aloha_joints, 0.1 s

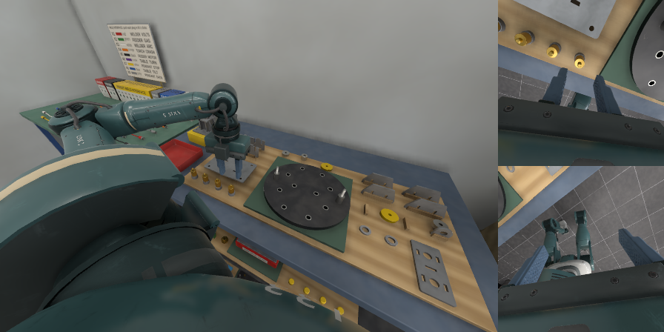R joints 124 46 -74 112 -49 115 -101, 303 -180 344, 0 0 -100, 0 -100 0, 110. L joints 104 97 -95 132 -84 98 -114, 285 380 110, -1 -1 -100, 50 -87 1, 42. Torso joints 355. Base. Head 49 40. Camera 85 64 443, 50 58 -64, 76 -65 0
[1.818, 1.689, -1.654, 2.305, -1.469, 1.711, -1.998, 0.38, 2.160, 0.801, -1.288, 1.954, -0.862, 2.010, -1.762, 1.00, 0.355, 0.000, 0.000, 0.000, 0.857, 0.697]

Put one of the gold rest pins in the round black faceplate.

[1.767, 1.715, -1.693, 2.312, -1.533, 1.642, -2.018, 0.38, 2.160, 0.801, -1.289, 1.954, -0.862, 2.010, -1.762, 1.00, 0.355, 0.000, 0.000, 0.000, 0.856, 0.697]
